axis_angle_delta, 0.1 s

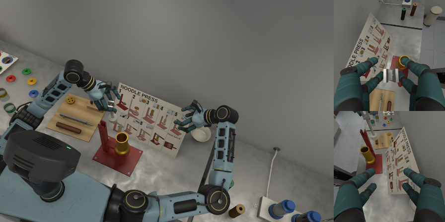R 504 -333 380, 18 68 -71, 97 -26 0, 58, tips 19 -37 131, 19 37 131, -19 38 131, -19 -37 131. L 478 -28 397, 9 -60 -79, -100 -5 -7, 48, tips 19 32 131, 19 -32 131, -19 -17 131, -19 22 133. Base. Camera -96 -274 1281, 57 1 -82, 21 -97 13

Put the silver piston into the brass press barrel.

right position: 0.0 0.0 0.0; gripper: 5.8; thumb: 0.0 -0.1 0.0; index: 0.0 0.0 0.0; middle: 0.0 0.0 0.0; ring: 0.0 0.0 0.0
left position: -4.1 -5.3 1.4; rotation: 0.12 0.32 -0.94 10.6; gripper: 4.8; thumb: 0.0 0.0 0.0; index: 0.0 0.0 0.0; middle: 0.0 1.3 -0.5; ring: 0.0 -1.2 -0.3
base: 0.0 0.0 0.0
